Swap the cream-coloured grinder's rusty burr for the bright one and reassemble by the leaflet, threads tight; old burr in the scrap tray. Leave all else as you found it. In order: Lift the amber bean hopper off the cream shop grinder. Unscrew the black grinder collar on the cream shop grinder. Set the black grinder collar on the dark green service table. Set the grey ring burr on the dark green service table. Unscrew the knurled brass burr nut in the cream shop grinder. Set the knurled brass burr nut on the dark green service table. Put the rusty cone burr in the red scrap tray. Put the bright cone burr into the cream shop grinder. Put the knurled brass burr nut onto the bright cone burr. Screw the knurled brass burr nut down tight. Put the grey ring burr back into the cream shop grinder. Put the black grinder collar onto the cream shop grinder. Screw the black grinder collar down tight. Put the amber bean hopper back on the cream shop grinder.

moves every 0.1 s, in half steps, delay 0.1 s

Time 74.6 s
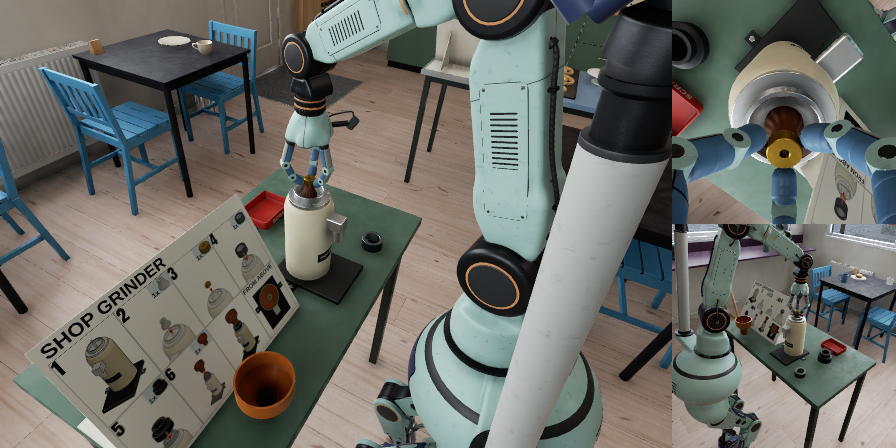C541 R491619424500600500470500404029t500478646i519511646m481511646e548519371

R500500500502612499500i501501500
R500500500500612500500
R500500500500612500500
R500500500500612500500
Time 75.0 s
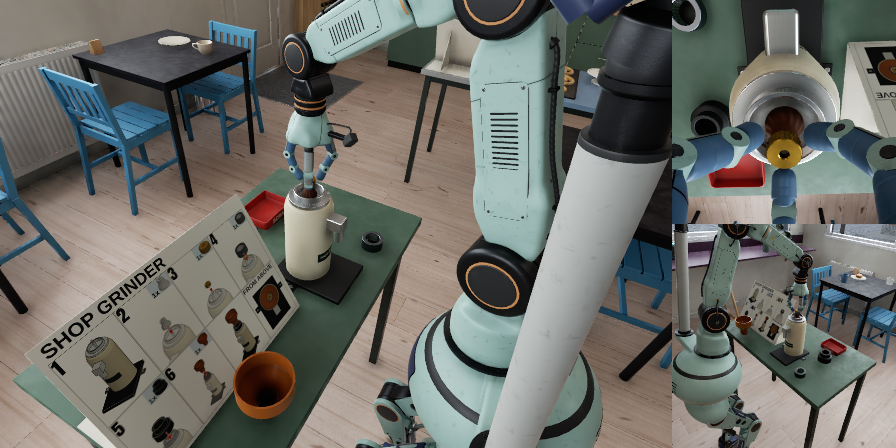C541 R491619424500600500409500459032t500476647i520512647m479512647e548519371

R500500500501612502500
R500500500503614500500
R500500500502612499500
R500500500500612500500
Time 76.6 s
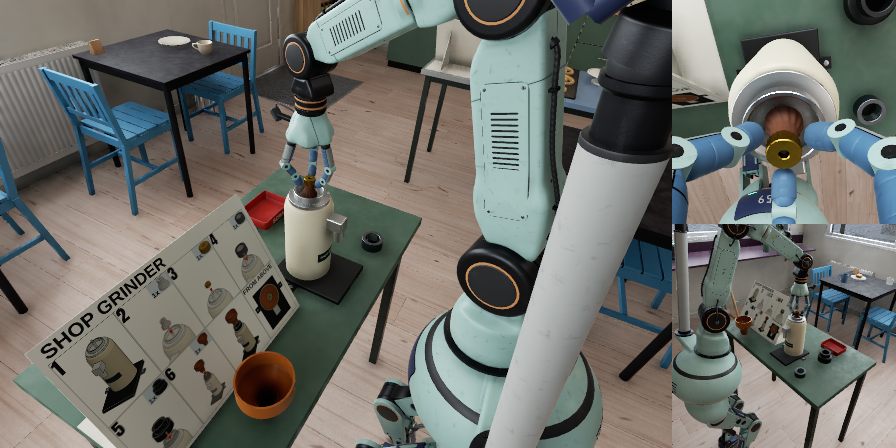C541 R491619424500600500592500540032t500476647i521512647m479512647e548518371

R500500500500500500500
R500500500498508501500t500505500i496497500m504497500
R500500500500522500500
R500500500500526500500t500506500i496497500m505497500
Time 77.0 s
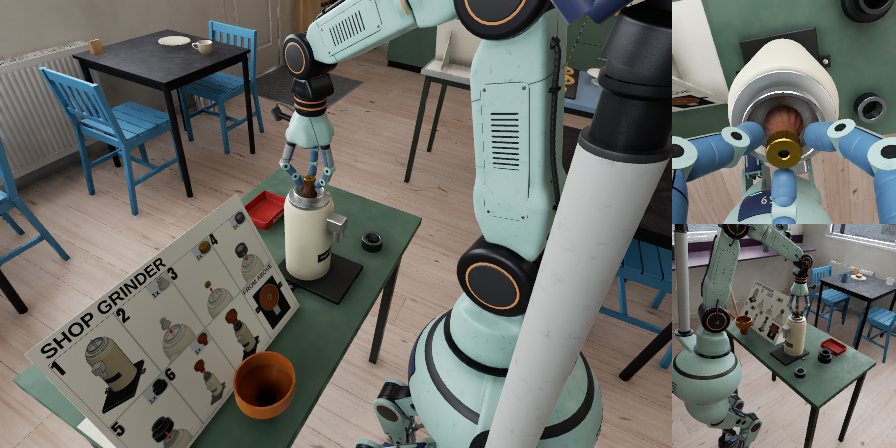C541 R491619424500600500593500537030t500477647i520512647m480512647e548518371

R500500500500516500500t500505500i496497500m505498500
Rt500503498i496498498m504498498
R500500500500496500500t500512493i485492491m515491491
R500502500500478500500t500521488i475486482m525485482
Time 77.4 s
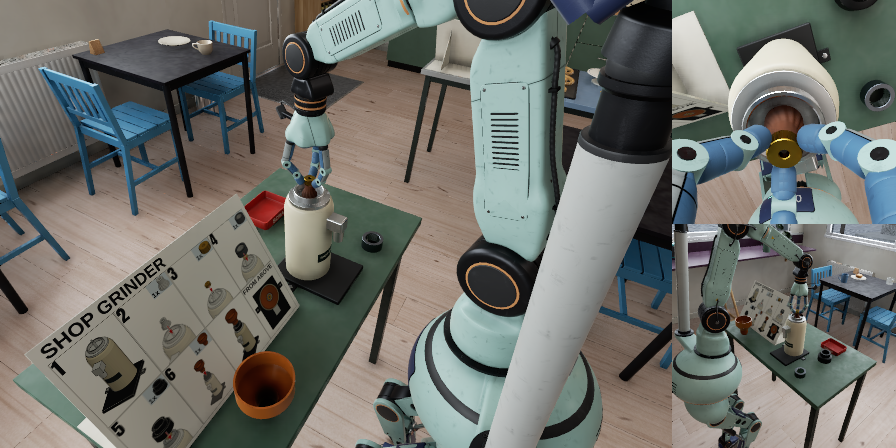C541 R491619424500600500597500525021t500482647i517509647m484509647e548518371

R500500500500452500500t500524486i471483479m529483478
R500498500500428500500t500524486i472483479
R500498500500406500500m530486478
R500498500500396500500i474481479m531487478
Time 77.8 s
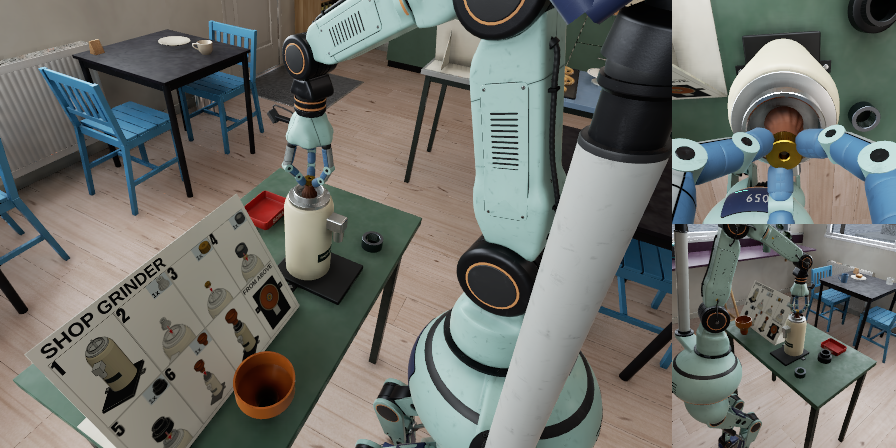C541 R491620424500600500583500555017t500484645i513510645m484506645e548519371

R500498500497392500500i475480480
R500498500497390500500
R500498500500390500500
R500498500500390500500
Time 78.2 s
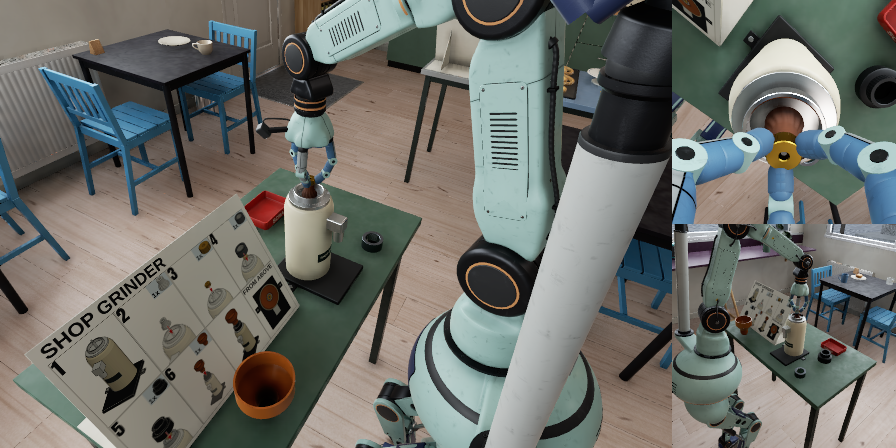C541 R491620424500600500518500598017t500484645i513510645m484506645e548519371

R500498500500392500500
R500498500498390501500
R500498500497392500500i475480480m532488478
R500498500499392498500
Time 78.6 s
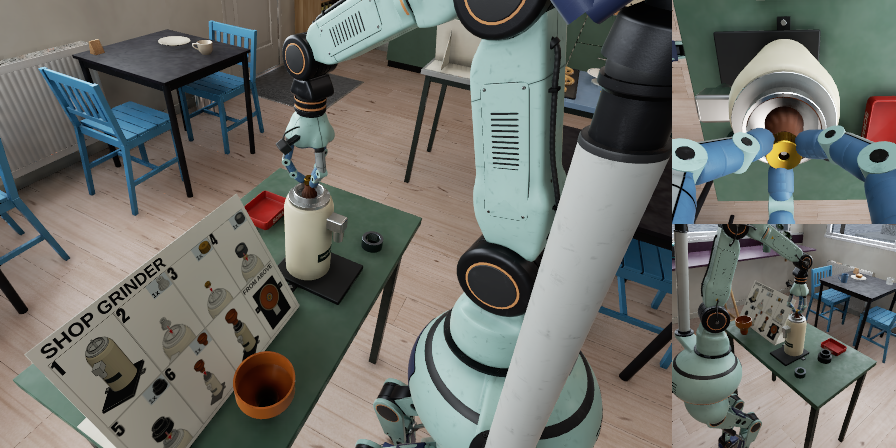C541 R491619424500600500439500579017t500484645i513510645m484506645e548518371

R500498500500390500500
R500498500500390500500
R500498500500392500500
R500498500500390500500
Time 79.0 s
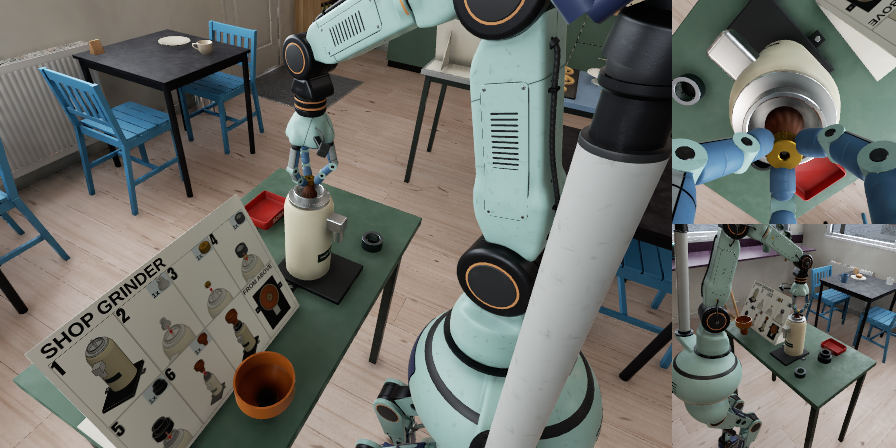C541 R491619424500600500400500510017t500484645i514509645m485507645e548519371

R500498500497390500500
R500498500499390498500i474480479
R500498500500392500500
R502498499500392500500
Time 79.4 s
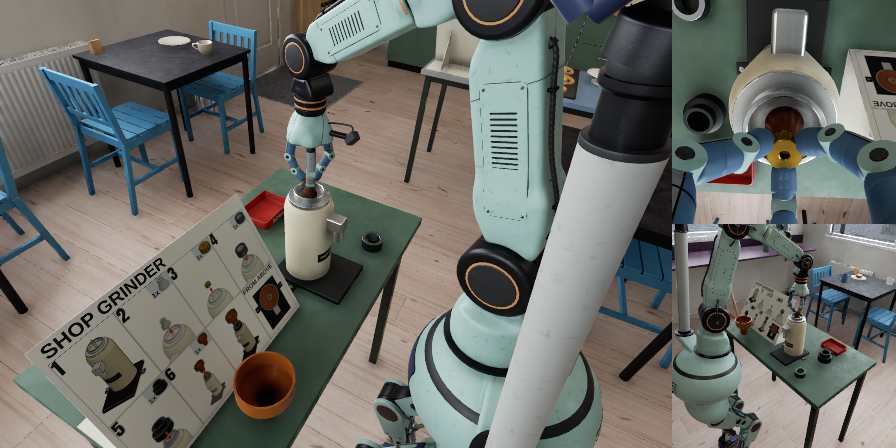C541 R491619424500600500425500433017t500484645i515509645m486508645e548519371

R502498499500392500500
R500498500500390500500
R500498500499392498500m529485479
R502498499499402498500
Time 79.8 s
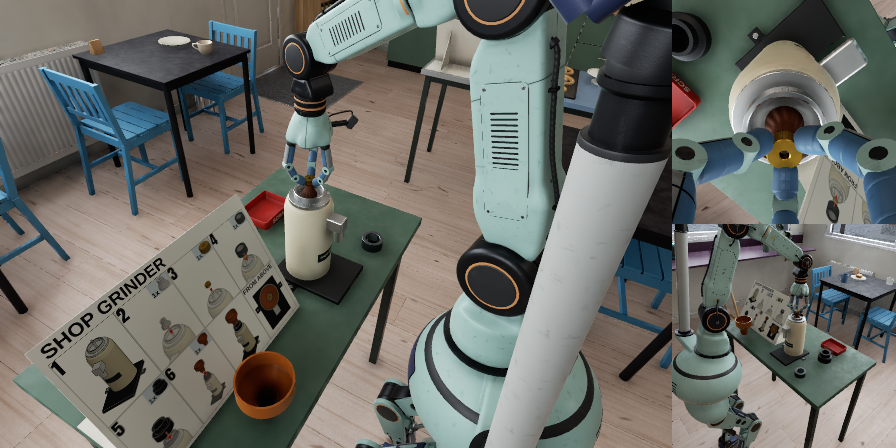C541 R491619424500600500498500400017t500484645i515507645m487509645e548518371

R502498499498420501500
R501498502498444501500
R501498502500474500500i472484479m528484479
hold
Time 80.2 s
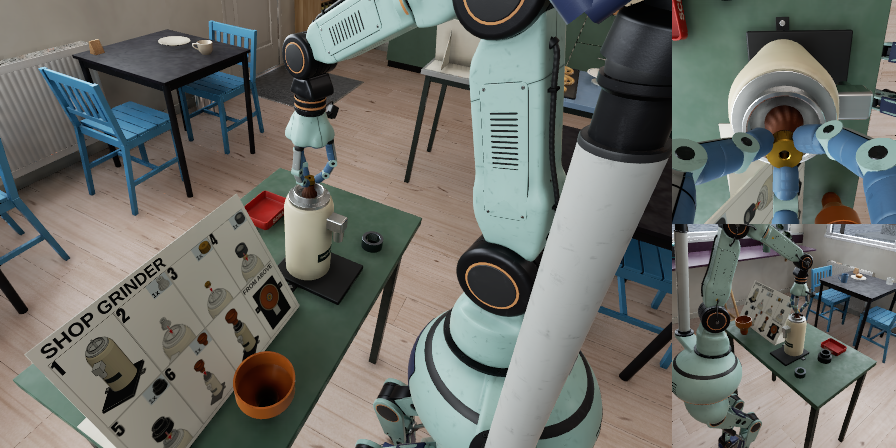C541 R491619424500600500556500417017t500484645i516507645m487509645e548519371

hold
R500498500500504500500t500518490i478487485m522487485
R500498500500510500500t500506497i492495496m508495496
R501498502500530500500t500499500i501500500m499500500
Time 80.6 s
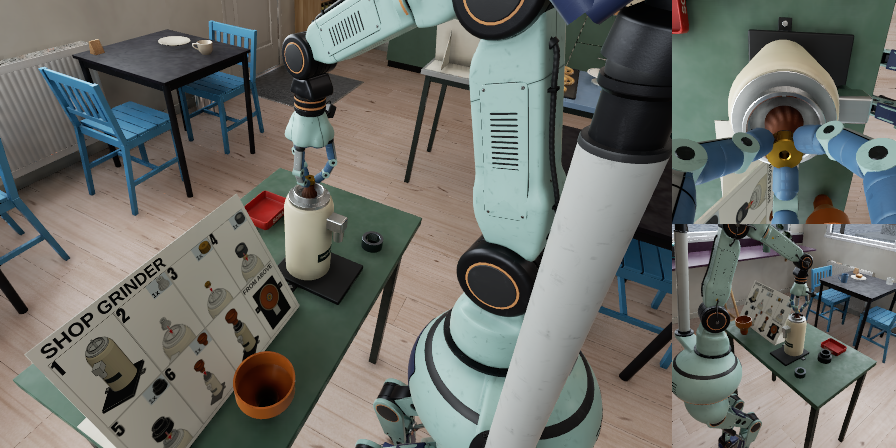C541 R491619424500600500557500418017t500484645i516507645m487509645e548519371

R501498502500554500500t500497500i502501500m497501500
R500498500502580499500t500496500i503502500m497502500
R500500500502600499500
R500500500501610502500
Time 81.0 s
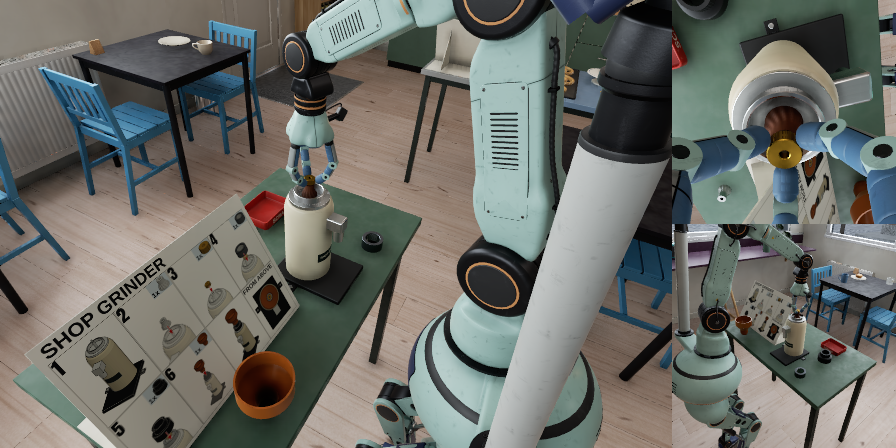C541 R491619424500600500521500402024t500480646i518508646m484511646e548519371

R502500499501614502500t500498500i501502500m497501500
R502500499500612500500t500498501i501502501
R500500500500610500500t500498501i501502501m497501501
R498500501500614500500i501502501m498500501
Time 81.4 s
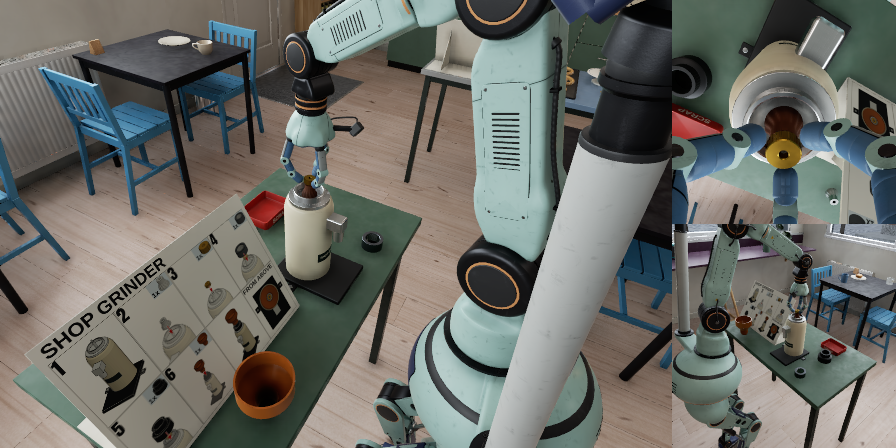C541 R491619424500600500442500419029t500477646i520510646m481512646e548518371

R500500500500612500500t500499500
R500500500500612500500i501501500m499500500
R500500500502612499500
R500500500502614499500
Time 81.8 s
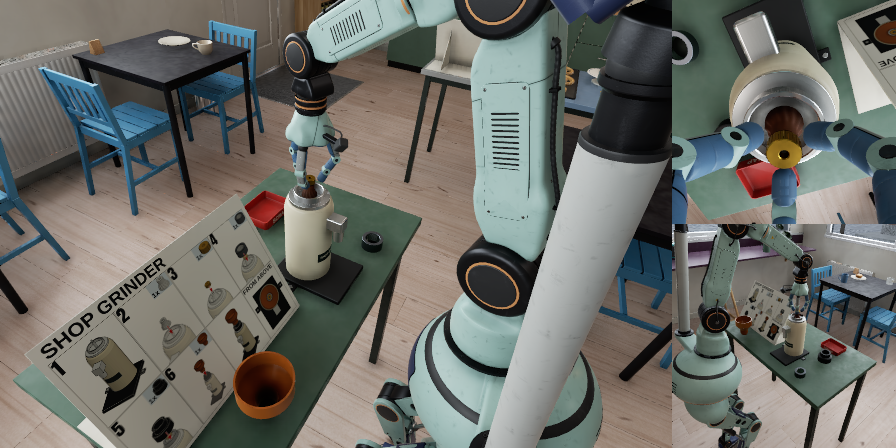C541 R491619424500600500401500490032t500476647i521512647m479512647e548518371

R500500500500612500500
R500500500500612500500
R500500500501612502500
R500500500501612502500
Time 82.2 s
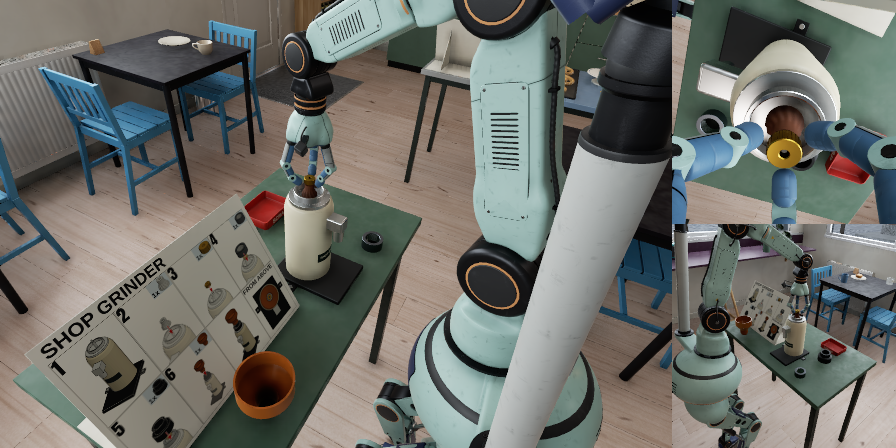C541 R491619424500600500427500568033t500476646i521512647m479512647e548519371

R500500500500612500500
R500500500500612500500
R500500500502612499500
R500500500502612499500
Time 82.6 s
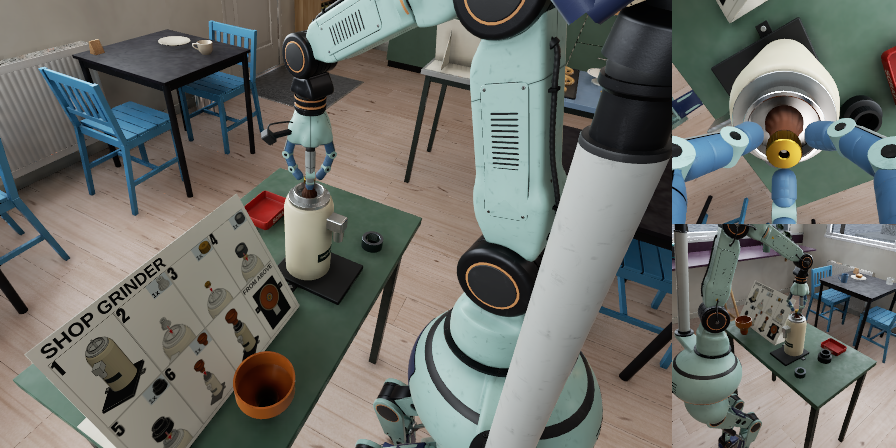C541 R491619424500600500503500600033t500476646i521512647m479512647e548518371

R500500500501610502500
R500500500501612502500
R500500500502606499500
R500500500502564499500
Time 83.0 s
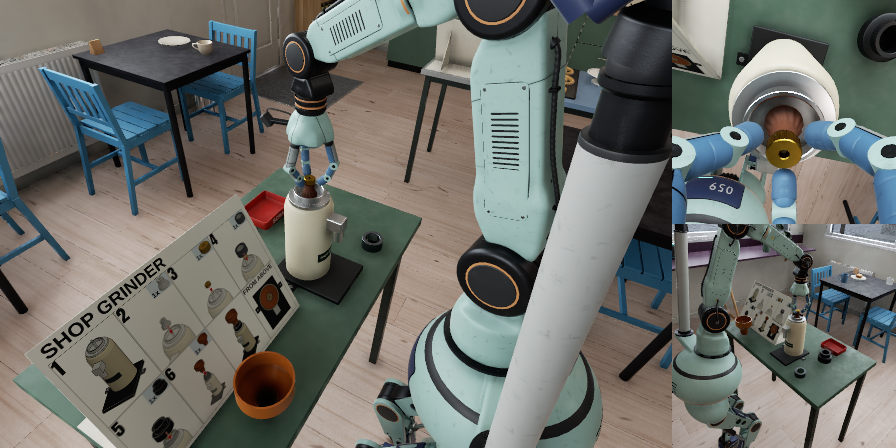C541 R491619424500600500577500564033t500476646i521512647m479512647e548518371

R500500500500522500500
hold
hold
R500502500500514500500t500505500i495497500m504497500
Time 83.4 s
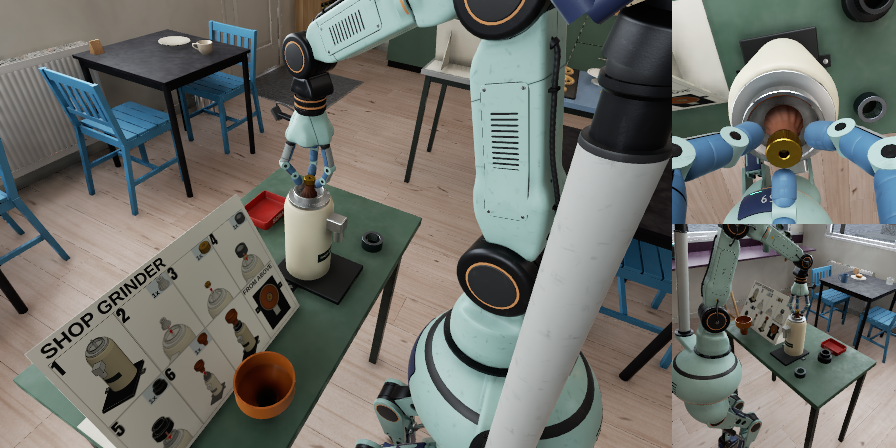C541 R491619424500600500592500539033t500476646i521512647m479512647e548519371

R500502500500528500500
R500500500500522500500t500505500m504497500
R500500500501510502500t500505500i495497500m505498500
R500500500501500502500t500502500i497498499m503499499
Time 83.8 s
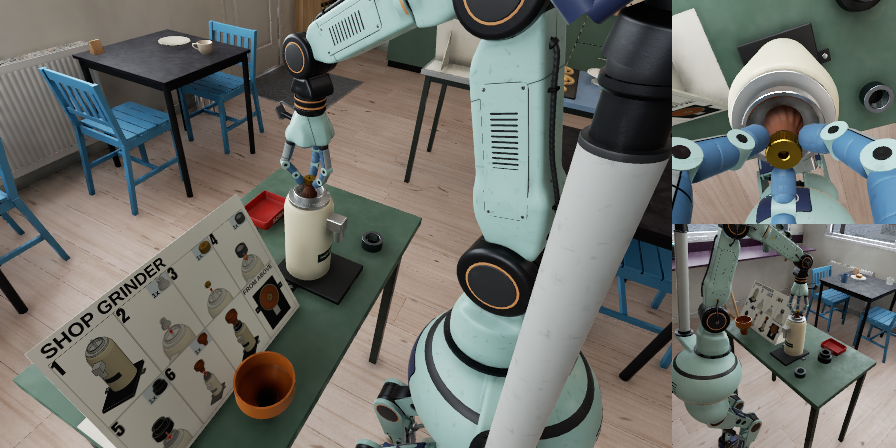C541 R491619424500600500597500526024t500480647i517510647m482510647e548519371

R500500500500490500500t500511495i485491492m515492492
R500500500499466498500t500520488i474485481m525485482
R500500500500440500500t500524485i470483477m529483478
R500498500500416500500m529484478
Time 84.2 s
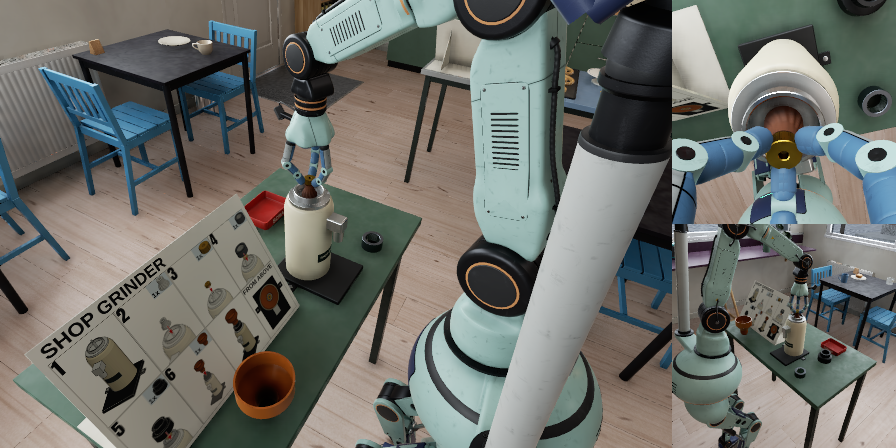C541 R491619424500600500593500536018t500483646i514508646m485508646e548519371

R500498500500400500500t500523486i471482478
R500498500500392500500
R500498500498390501500
R500498500497390500500
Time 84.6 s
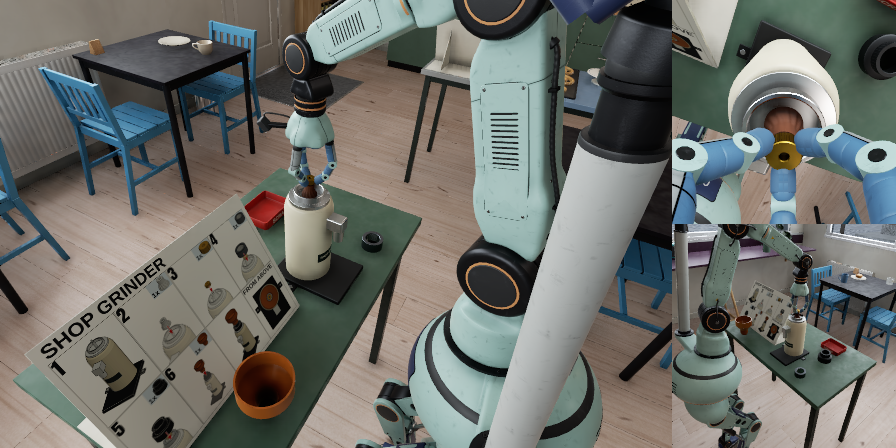C541 R491619424500600500547500588017t500484645i514509646m485508645e548518371

R500498500499390498500
R500498500500390500500
R500498500498390501500
R501498502500392500500
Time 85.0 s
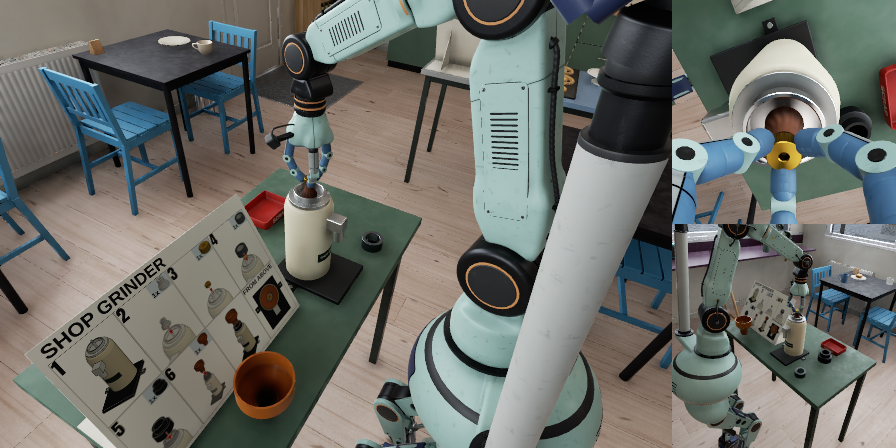C541 R491619424500600500467500594017t500484645i514509646m485508645e548519371

R500498500500392500500
R500498500499390498500
R500498500499390498500
R500498500500390500500
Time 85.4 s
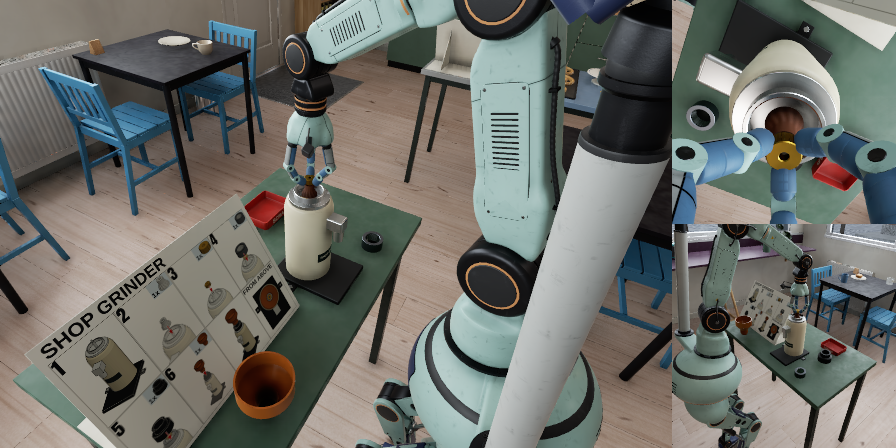C541 R491619424500600500408500540017t500484645i514508646m485508645e548519371

R500498500498392501500
R500498500499392498500
R498498501499392498500
R500498500500392500500
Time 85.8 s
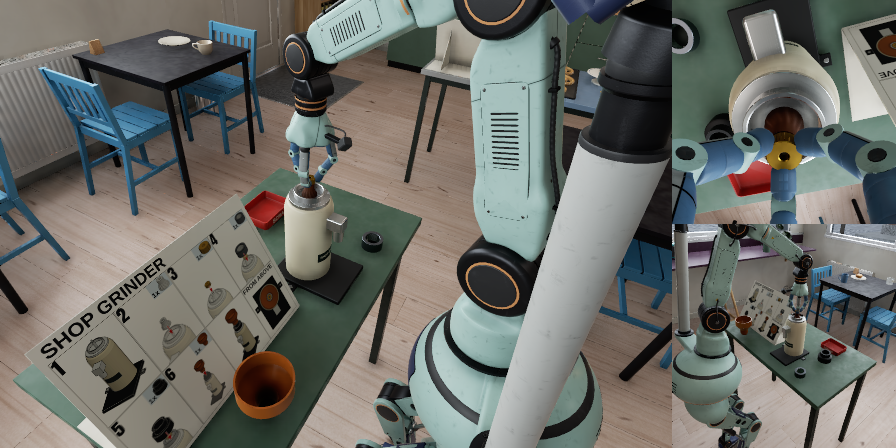C541 R491619424500600500409500459017t500484645i514508646m485508645e548519371

R500496500498390501500
R500496500500390500500
R500496500500392500500
R500494500500392500500
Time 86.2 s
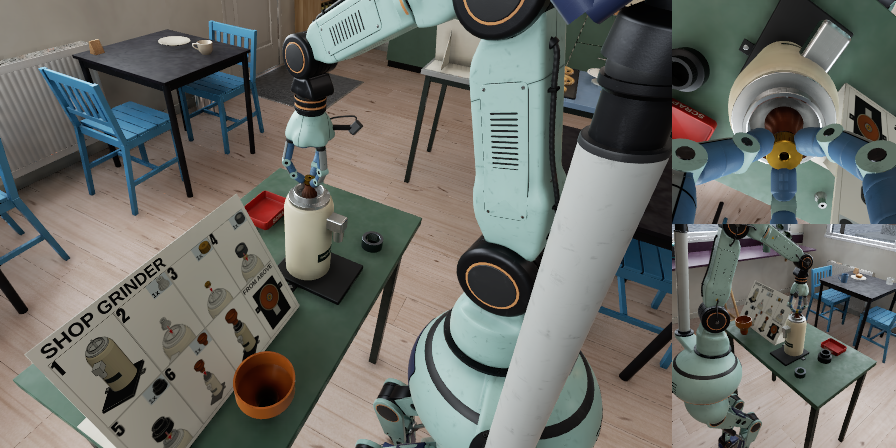C541 R491619424500600500468500405017t500484645i514508646m486508645e548519371

R500494500500394500500
R500496500500410500500
R500498500499430498500
R500500500500462500500
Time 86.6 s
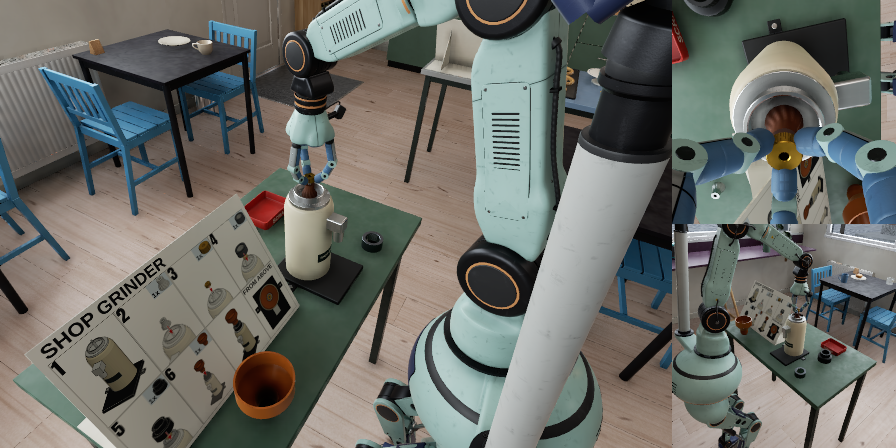C541 R491618424500600500542500409017t500484645i514508646m486508645e548518371

R500500500500488500500
R502500499500498500500
hold
R500498500
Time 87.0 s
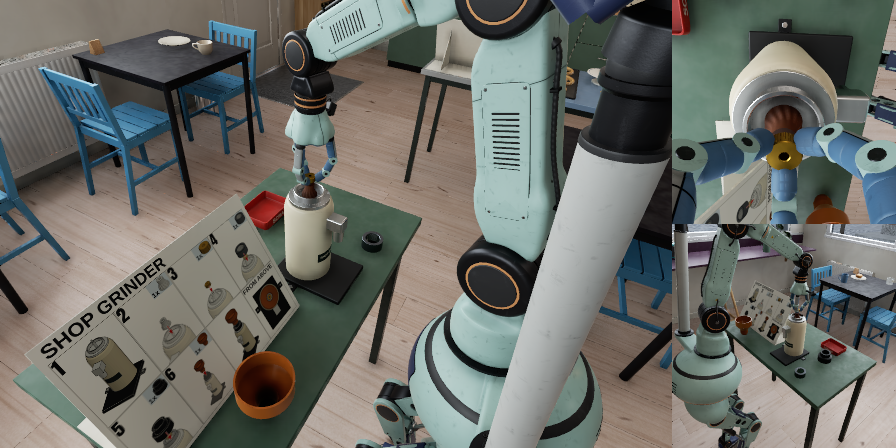C541 R491618424500600500557500418017t500484645i514508646m486508645e548518371

R500490500
R500482500
R500474500
R500472500
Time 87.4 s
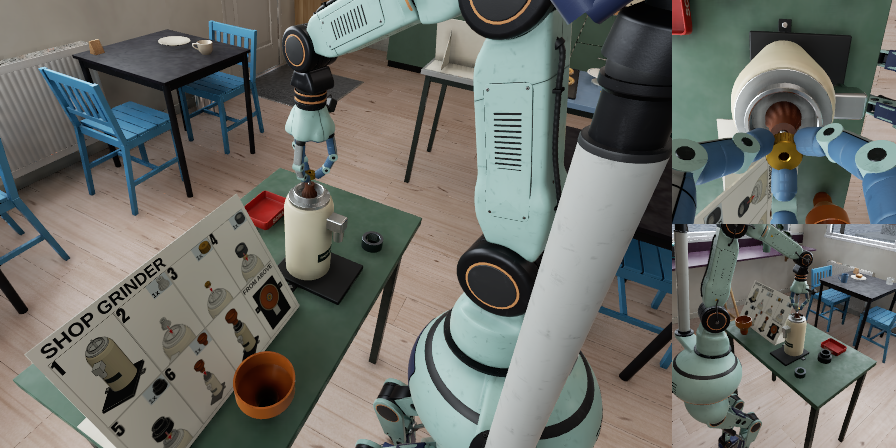C541 R491616424500600500557500418017t500484645i514508646m486509645e549518370

R500482500
hold
hold
R517500530500532500500
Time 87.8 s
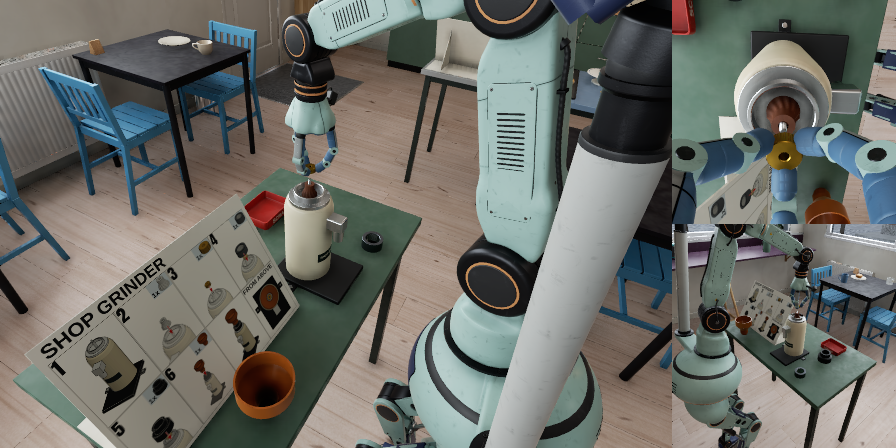C541 R491612424500600500557500418017t500484645i514508646m486509645e550518369

R535498561500562500500
R549500586500574500500i471482477m528483479
R558504599500574500500
R561514602500574500500
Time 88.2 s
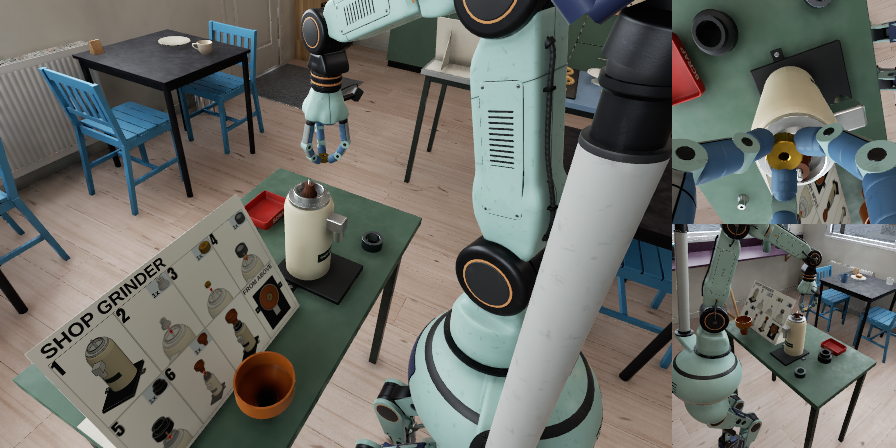C541 R499612438500600500516500401017t500484645i514508646m486508645e549519373

R560530600502574499500
R552556591502574499500
R544578577502574499500
R534596559502574499500
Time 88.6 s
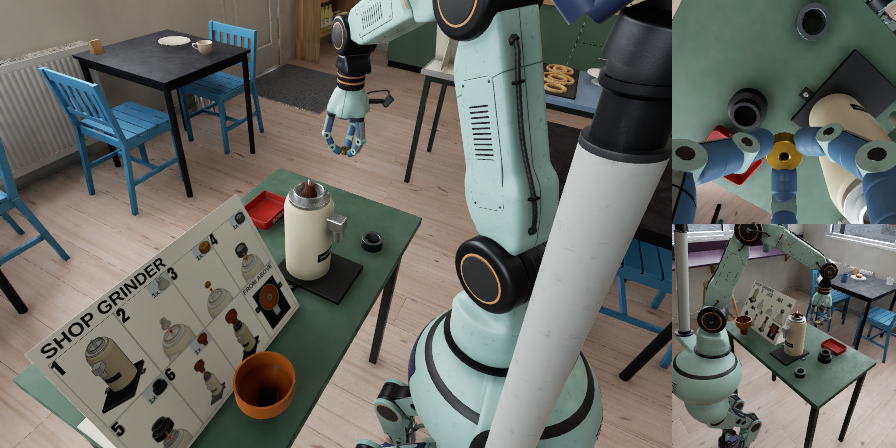C541 R511621459499600499462499408017t500484645i514508646m486508645e546523386

R525612541503576498500
R514618522503574498500
R506622511503574500500
R502622503503574500500
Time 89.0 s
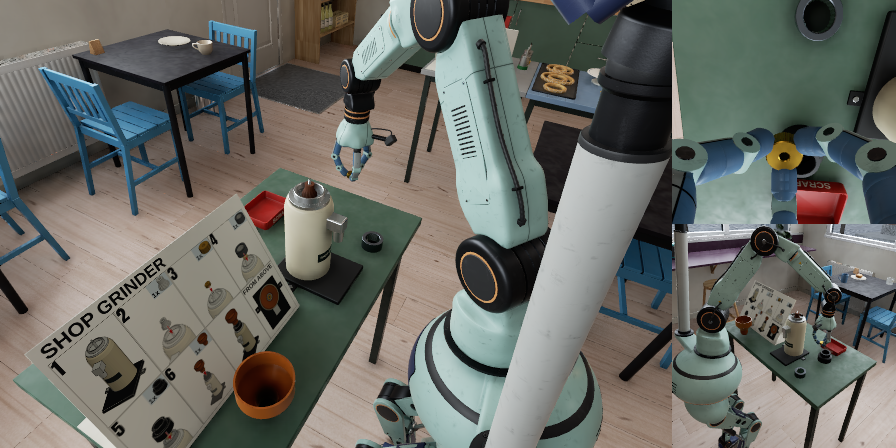C541 R516645467500600499418500443017t500484645i514508646m486508645e542531400

R500622500502572499500
R499622498502562499500
R499614498503548500500
R499590498501526502500
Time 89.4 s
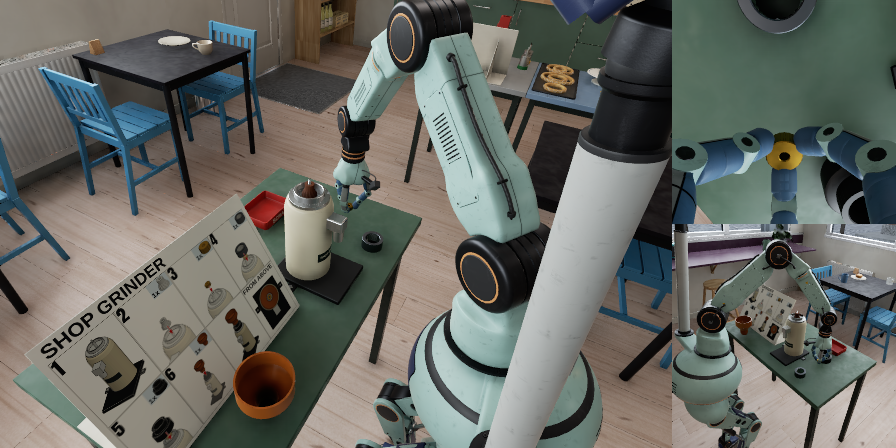C541 R516672467501600499401501490017t500484645i514508646m486508645e537543413

R499564498i470483477m527482480
R499538498
R499520498
R500510500
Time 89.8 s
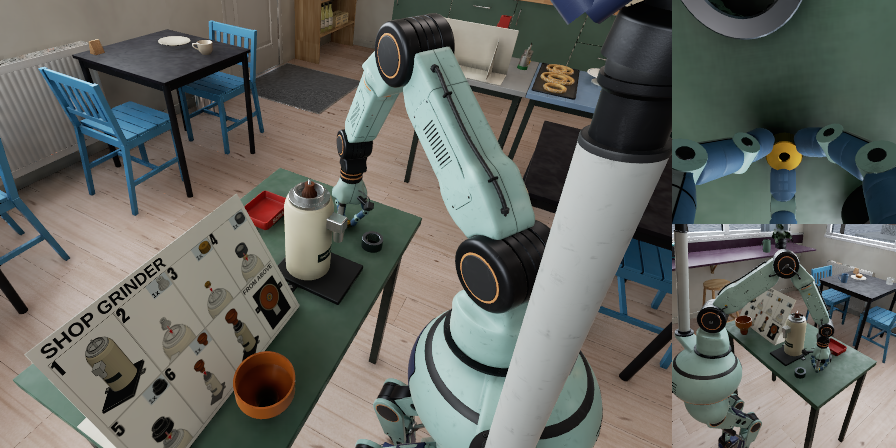C541 R516684467500600500400500497017t500484645i514508646m485508645e534551419

hold
hold
R502500499t500512494i484490490m515491491
Rt500499500i499500500m501500500
R500496500t500498500i502501500m498501500
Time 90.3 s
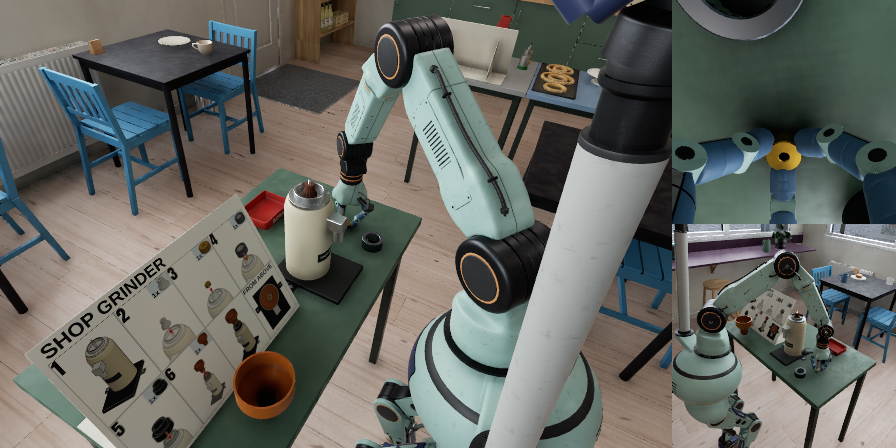C541 R516685467500600500400500497017t500483645i514509646m485508645e534552420

R500488500t500497500i503502500m497502500
R500456500500498500500t500490500i510505500m491505500
R500422500500494500500t500485500i513507500m488507500
R500392500500488500500t500489501i510506501m491506501
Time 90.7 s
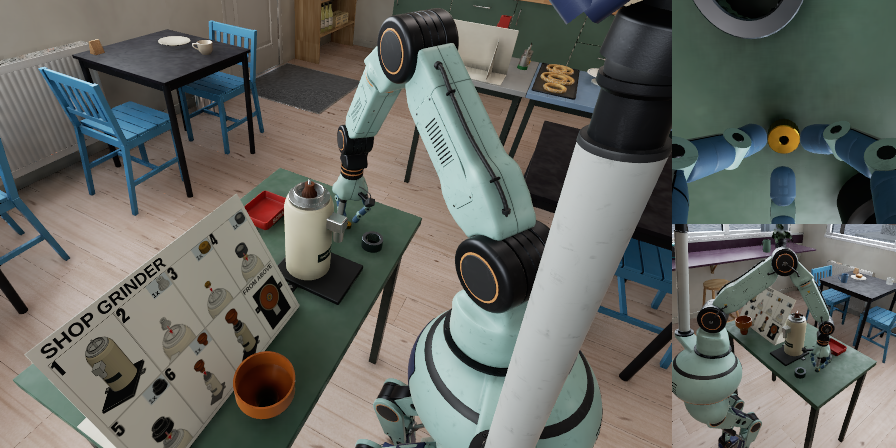C541 R516678467500600500400500496032t500475646i520512646m479511646e535549418

R500376500500484500500
R500368500499482498500i502501500
R499368498499480498500
R494370492499480498500
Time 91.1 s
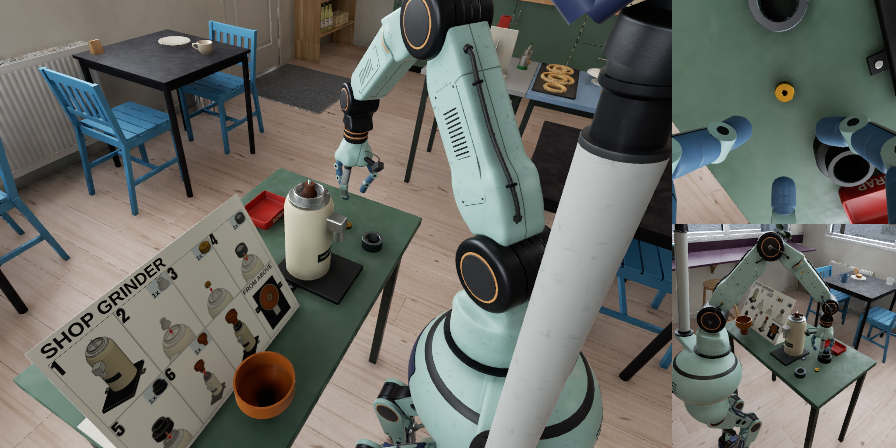C541 R516651467500600500401500484049t500467647i528516647m472516647e540536406

R488372481499480498500
R477376465500480500500
R467390445498480501500
R452412421497480500500
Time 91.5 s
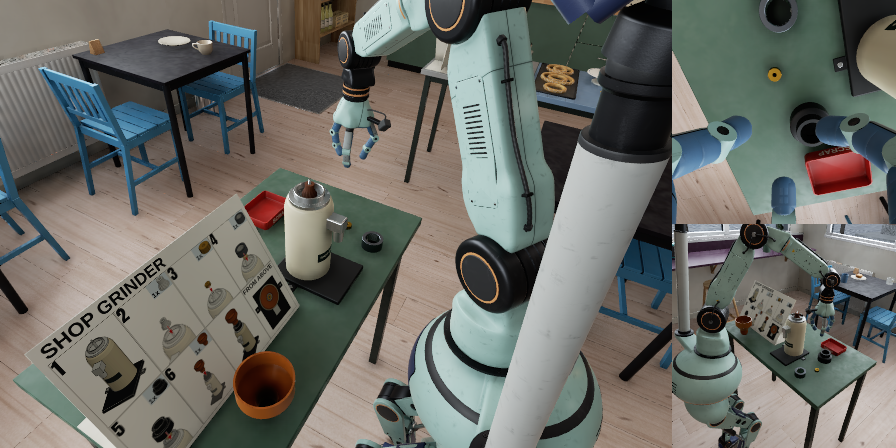C541 R512624461500600501405500469049t500467647i528516646m472516647e545526391

R441440404499480498500
R436468393499480498500
R432488389497482500500
R437502395498482501500
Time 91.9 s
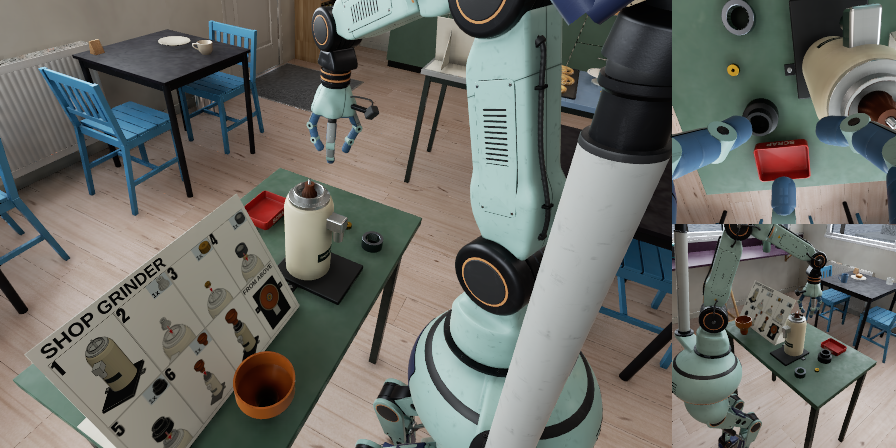C541 R500613440500600501410501455049t500467647i528516646m472516647e548519376

R447512412498480501500
R467530445497480500500
R486546478496482501500
R496534495497488502500
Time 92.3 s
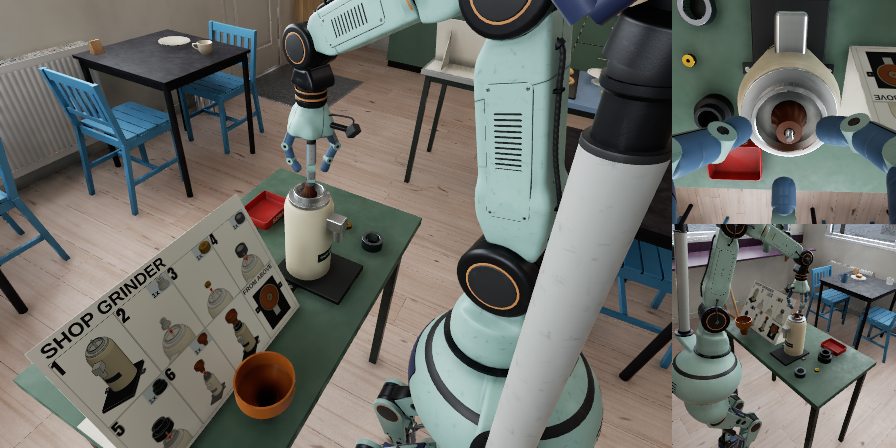C541 R491617424501600501418501443049t500467647i528516646m472516647e549518370

R499512498
hold
R500500500
Rt500506500i496497500m505497500
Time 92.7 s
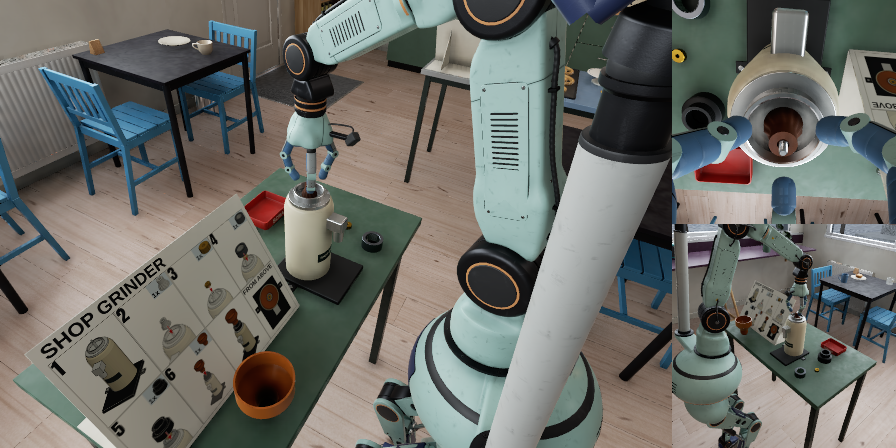C541 R491620424500600500420500440049t500467647i528516646m472516647e548519371

R500510500t500512500i490494500m511494500
R500518500t500512500
R500516500t500513500i490494500m511494500
R500510500t500506500i494497500m505497500
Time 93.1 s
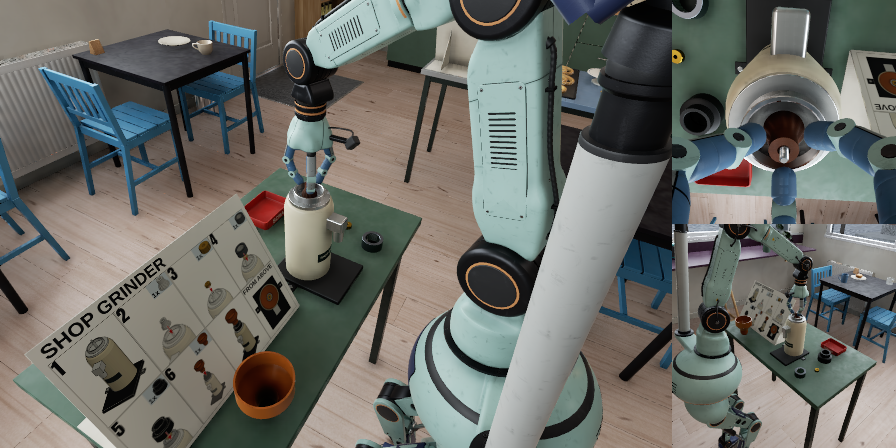C541 R491622424500600500420500440028t500479647i520511646m481511647e547519372

Rt500505500i496498500m505497500
Rt500502499i499500499m502499499
Rt500506497i494496497m507496496
Rt500511494i488493493m513493492
Rt500514493i484491491m516491490
Rt500513494m515491491
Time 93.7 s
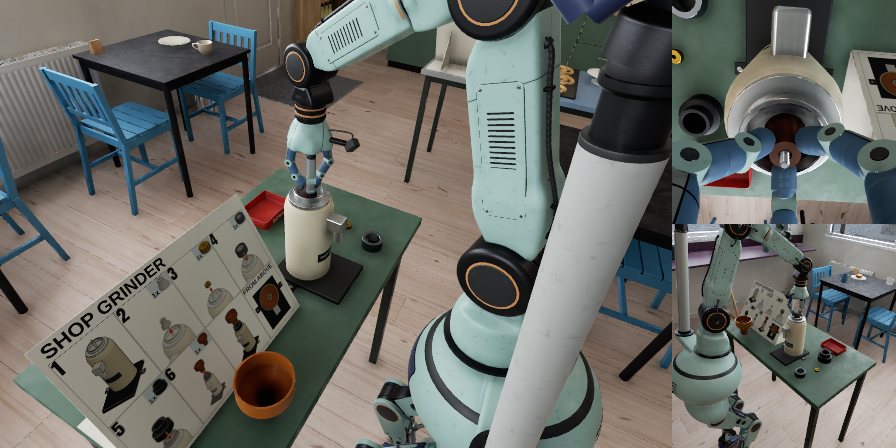C541 R491623424500600500420500440016t500485646i515508646m487508646e547519372

R500496500
R500492500i486491492
R500474500t500510495i488493494m513493493
R500456500t500508496i491494495m510495495
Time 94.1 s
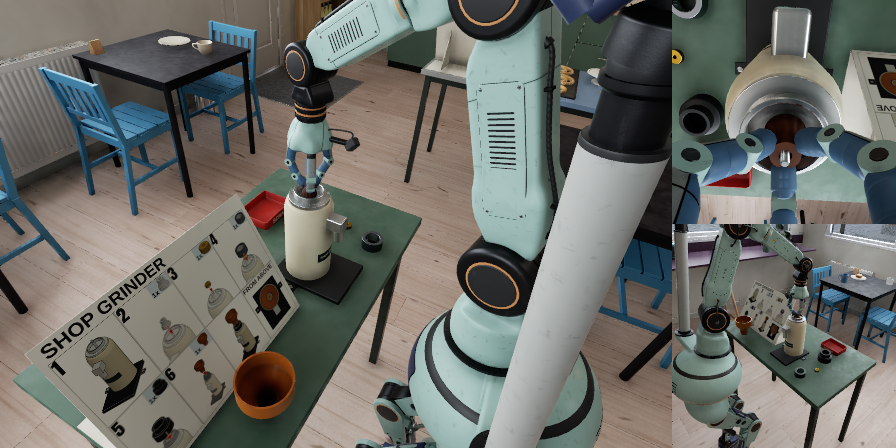C541 R491622424500600500420500440015t500485646i514509645m487507646e547519372

R500436500
R500428500t500510495i489493494m512493494
R500452500t500511495i487492493m513492493
Rt500512494i485491492m515491492
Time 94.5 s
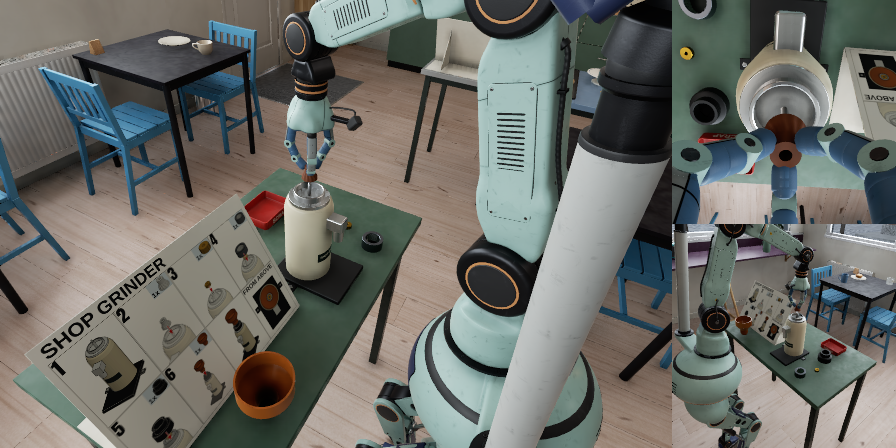C541 R491610424499600500420499440015t500485646i515508646m487508646e551517369

hold
hold
R480498530502496499500
R461498561502494499500
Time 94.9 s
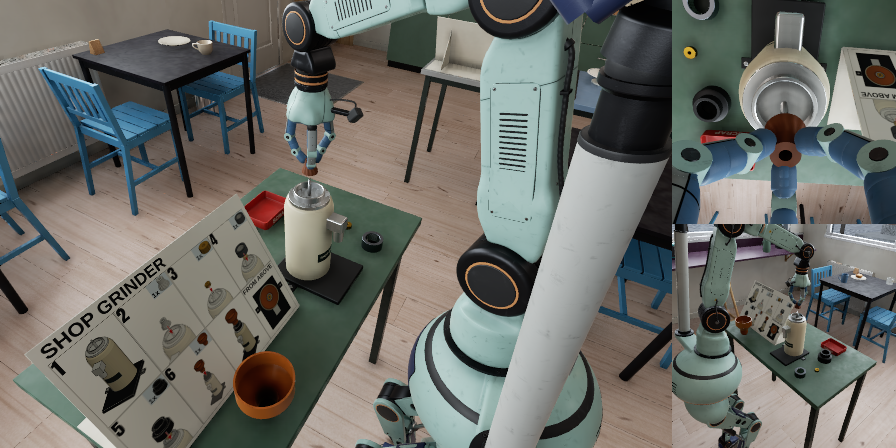C541 R491608424500600500420499440015t500485646i515508646m487507646e551517368

R444500586499494498500
R437500599500492500500
R435502603501492502500
R435506603501494502500
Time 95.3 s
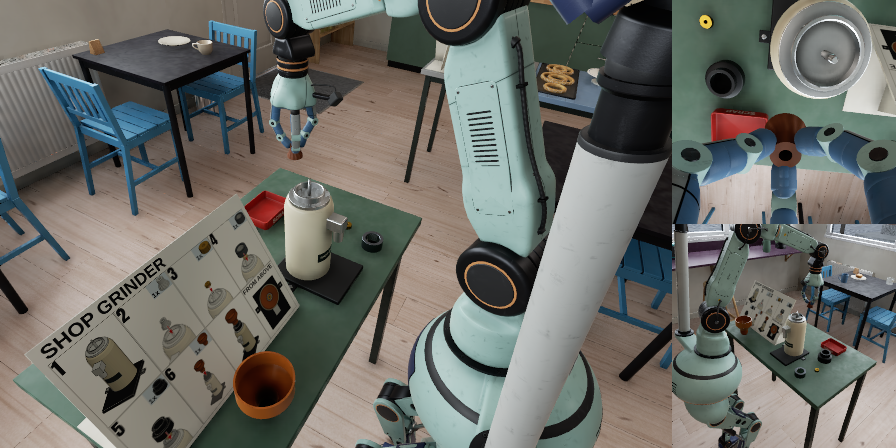C541 R480607441501600500423500436015t500485646i515508646m487507646e539524382

R436520602501494502500
R437540599501492502500
R444564586501492502500
R455586571503494500500
